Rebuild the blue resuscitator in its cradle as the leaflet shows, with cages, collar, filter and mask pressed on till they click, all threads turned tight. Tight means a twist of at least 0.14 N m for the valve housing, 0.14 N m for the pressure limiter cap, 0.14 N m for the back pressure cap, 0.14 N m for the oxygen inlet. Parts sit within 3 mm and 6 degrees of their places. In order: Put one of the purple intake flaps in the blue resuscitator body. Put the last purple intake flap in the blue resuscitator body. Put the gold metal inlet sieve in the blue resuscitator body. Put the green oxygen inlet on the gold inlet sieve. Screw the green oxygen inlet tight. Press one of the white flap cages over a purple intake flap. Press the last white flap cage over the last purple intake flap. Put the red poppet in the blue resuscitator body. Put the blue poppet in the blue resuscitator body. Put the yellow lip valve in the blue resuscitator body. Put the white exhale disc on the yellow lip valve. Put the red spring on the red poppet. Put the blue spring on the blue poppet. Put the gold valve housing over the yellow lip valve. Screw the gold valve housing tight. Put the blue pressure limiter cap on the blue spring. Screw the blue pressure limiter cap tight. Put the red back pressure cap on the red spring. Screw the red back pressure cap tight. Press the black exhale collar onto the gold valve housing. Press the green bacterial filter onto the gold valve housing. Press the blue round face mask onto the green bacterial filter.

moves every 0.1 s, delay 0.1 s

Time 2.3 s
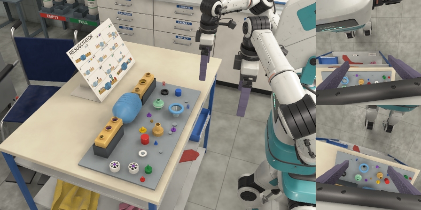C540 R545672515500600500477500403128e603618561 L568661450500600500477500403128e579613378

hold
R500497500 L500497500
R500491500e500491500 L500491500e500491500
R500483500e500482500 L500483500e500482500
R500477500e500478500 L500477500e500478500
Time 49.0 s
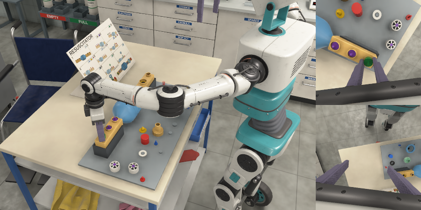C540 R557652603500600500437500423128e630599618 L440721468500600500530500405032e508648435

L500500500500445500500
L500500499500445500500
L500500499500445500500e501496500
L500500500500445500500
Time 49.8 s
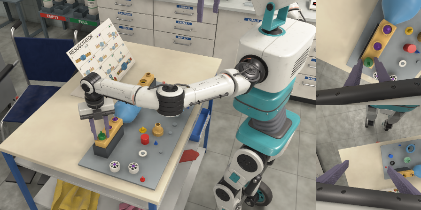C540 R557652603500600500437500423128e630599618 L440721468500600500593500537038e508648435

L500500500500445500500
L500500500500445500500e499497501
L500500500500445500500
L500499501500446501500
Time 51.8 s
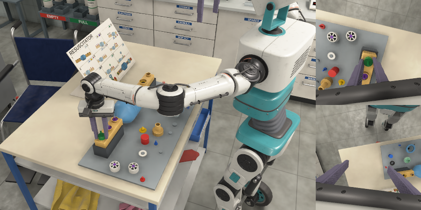C540 R557652603500600500437500423128e630599619 L440721468500600500401500511029e508647435

L500500500500557500490
L500500500500557500500
L500500500500557500500
L500500500500557500500e499499501
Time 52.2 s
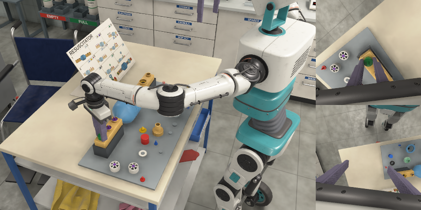C540 R557652603500600500437500423128e630599619 L440721468500600500444500583029e508647435

L500500501500557500500
L500500501500557500500
L500500501500557500500
L499500501500557500500
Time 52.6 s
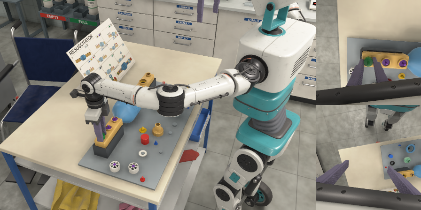C540 R557652603500600500437500423128e630599618 L441721468500600500526500596029e508648435

L499500501500557500500e500499501
L500500501500557500500
L500500501500557500500
L500500502500557500500
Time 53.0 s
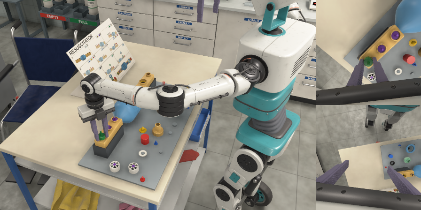C540 R557652603500600500437500423128e630599618 L440721467500600500590500543029e508648435

L500500502500557500500e501499500
L501500502500557500500
L500500502500557500500
L500500502500555500500
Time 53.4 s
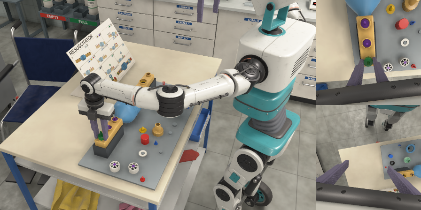C540 R557652603500600500437500423128e630599618 L440722467500600500592500460029e508648435

L501500502500552500500
L501500502500542500500e500499500
L501500502500530500500
L500500502500517500500
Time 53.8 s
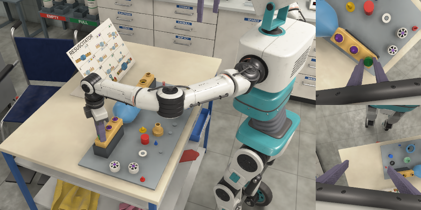C540 R557652603500600500437500423128e630599618 L440722468500600500540500408029e508648435

hold
hold
L501500501
L501500501501501500510
hold
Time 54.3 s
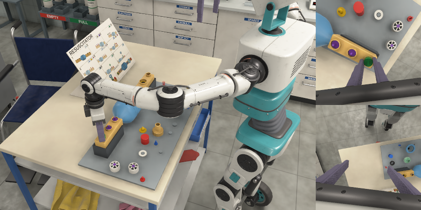C540 R557652603500600500437500423128e630599618 L440722468500600500527500404029e508648435

hold
hold
hold
hold
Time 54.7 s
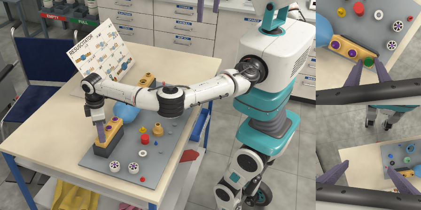C540 R557652603500600500436500423128e630599618 L440722468500600500526500404039e508648435

hold
hold
L500487500
L500475500
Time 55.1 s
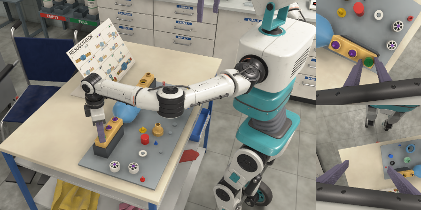C540 R557652603500600500437500423128e630599618 L440722468500600501526501403039e508648435

L500474500
L501478498499499500500
L507482488499494499500
L515487477500488499515
